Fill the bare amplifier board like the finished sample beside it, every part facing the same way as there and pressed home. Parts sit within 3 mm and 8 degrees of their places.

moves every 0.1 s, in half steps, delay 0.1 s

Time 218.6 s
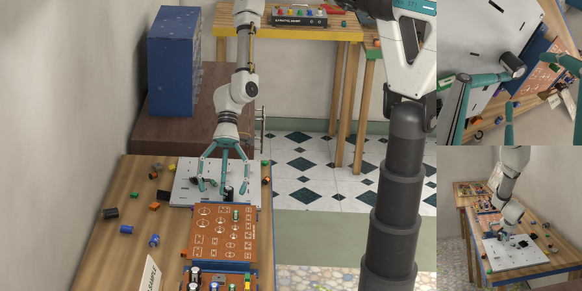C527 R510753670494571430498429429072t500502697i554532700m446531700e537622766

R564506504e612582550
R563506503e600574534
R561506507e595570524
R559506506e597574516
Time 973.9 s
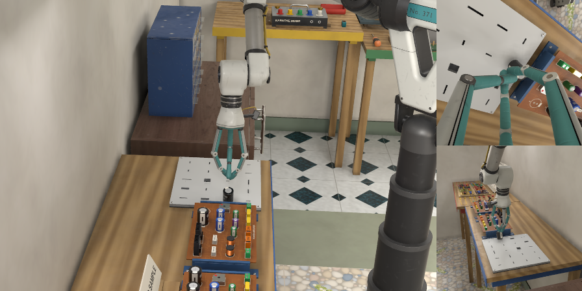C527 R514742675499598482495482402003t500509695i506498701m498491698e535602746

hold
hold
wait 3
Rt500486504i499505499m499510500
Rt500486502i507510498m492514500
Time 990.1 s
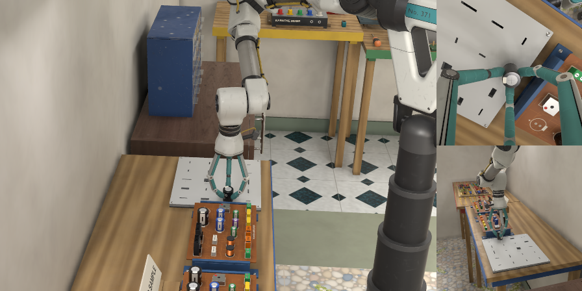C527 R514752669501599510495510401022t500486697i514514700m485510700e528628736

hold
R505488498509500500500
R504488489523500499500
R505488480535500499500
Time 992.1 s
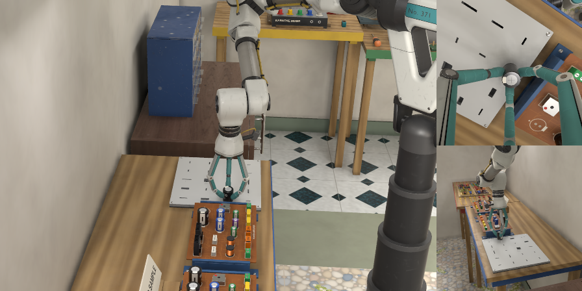C527 R514752669501599513495513401022t500485696i514514700m485509700e528630736

R503490474541500500500
R503492470545500498500
R503494467545502498500
R503494470538500498500
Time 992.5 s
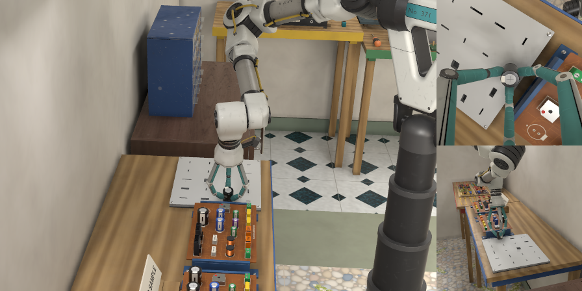C527 R514752667502594534496534406022t500484697i514513699m485508699e526644726

hold
R506488490503500502500i454471471m548475471
R506484501483500502500
R506480510469500503500
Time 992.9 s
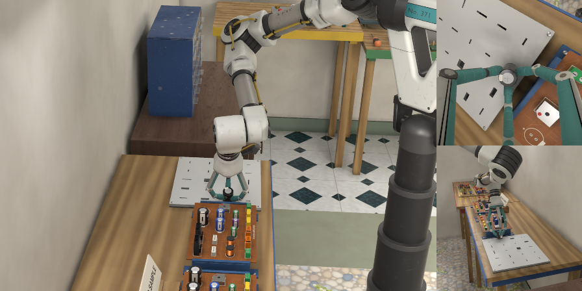C527 R514753667502590544496544410022t500482698i513511699m485506699e524653717

R506480517461500503500t500540481i455471472
R506480522460502502500
R507482525458502501500t500536484i453467469m549472469
R506484522465500501500
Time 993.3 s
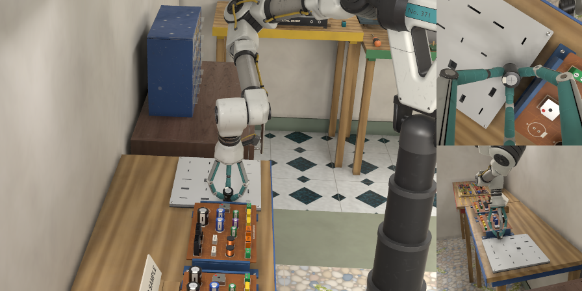C527 R514752668501597523495523403022t500486696i514514700m485510700e526641729

R506486517478500502500
R506488506497500501500
R505488491519500499500
R505488480533500498500
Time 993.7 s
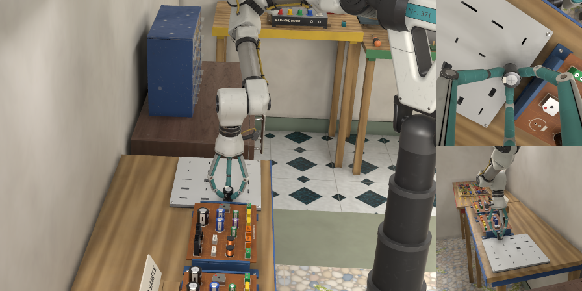C527 R514752669500599512495512401022t500485696i514514700m485509700e528630736

R503490474542502499500
R503492470544502500500t500536483i453467469
R504494468545500498500
R503494470538500498500t500537483i453469470m549473470
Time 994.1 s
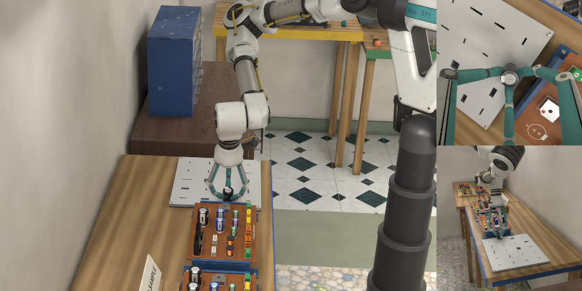C527 R514752667502594534495534406022t500484697i514513699m485508699e526645727

hold
R504488489503500502500i454470472m548475471
R506484501483500502500i453470470m549474469
R506480510469500503500
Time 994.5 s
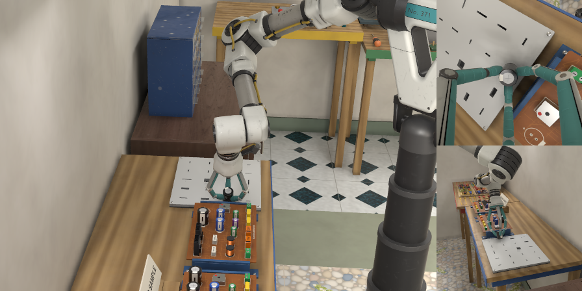C527 R514752667502590544496544410022t500482698i513511699m485507699e525654718

R506480517461500503500
R506480522460500502500
R507482525458502501500t500536484i454467470m550471468
R506484522464502503500t500536484i453467469m549472469
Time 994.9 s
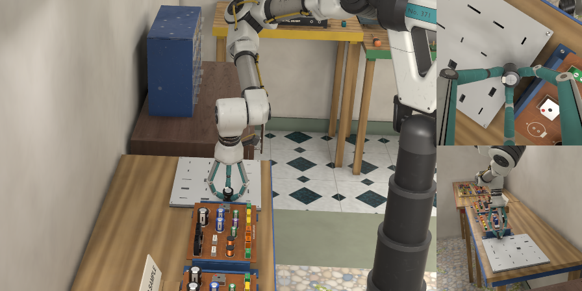C527 R514752668501597523496523403022t500485696i513514699m485509699e527641729

R506486517
R506486510490500501500
hold
hold
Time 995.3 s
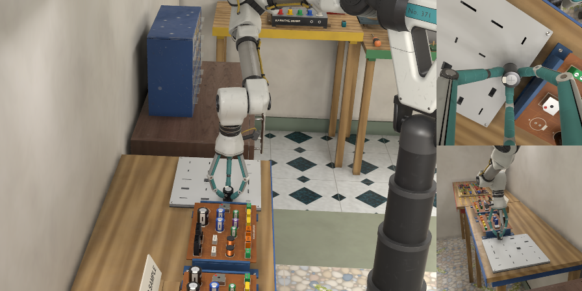C527 R514752669500599510495510401022t500485696i514514700m485509700e528629736

hold
R506486501503500499500
R504488493514500499500
R504488484529500498500
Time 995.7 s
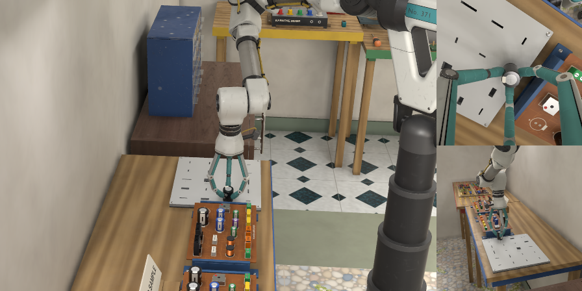C527 R514752669500599510495510401022t500485696i513514699m485509700e529629737

R505490475539502499500
R503492470544502500500
R504494468545500498500
R504494468542500499500i453469470
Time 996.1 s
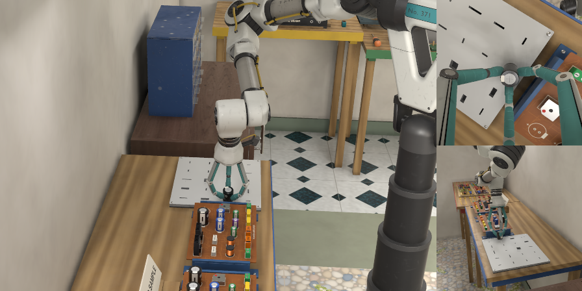C527 R514752667502595531495531405022t500484697i514513699m485508699e527643729

R503494474532500500500
R505490482516500500500
R506486494493500501500t500539482i454471472m548475471
R506482506474500501500i454469470m549474469
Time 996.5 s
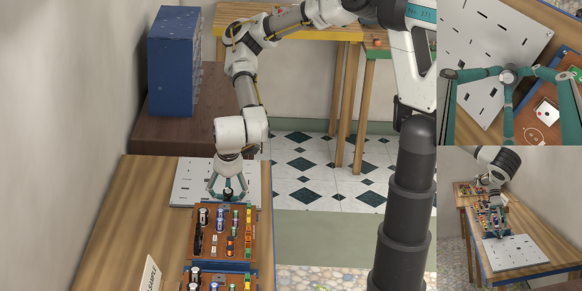C527 R514752666503589546496546411022t500482698i513512699m485506699e525655717

R506480515463500504500
R507480520459500504500
R507482525457500503500t500537483i453467469m549472468
R507484525460500502500
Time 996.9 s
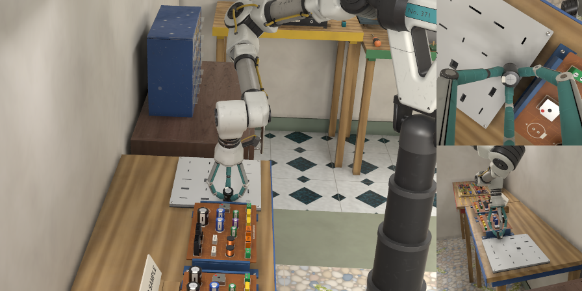C527 R514752668501597526496526404022t500485697i513514699m485509699e527644728

R505486519471500502500
R506486510487502499500
R504488498508502498500
R504488484526502499500
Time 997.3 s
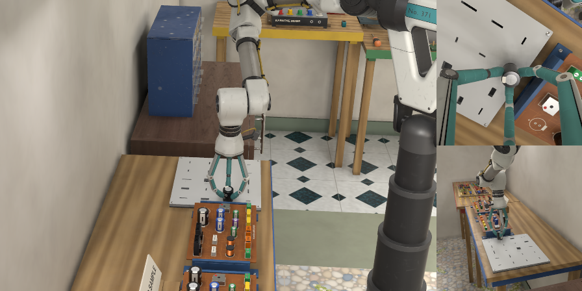C527 R514752669500599511495511401022t500485696i513514699m485509699e529630736

R504490477538500498500i453467470m549472469
R505492471544500500500
R504494468545500498500
R504494468544500500500
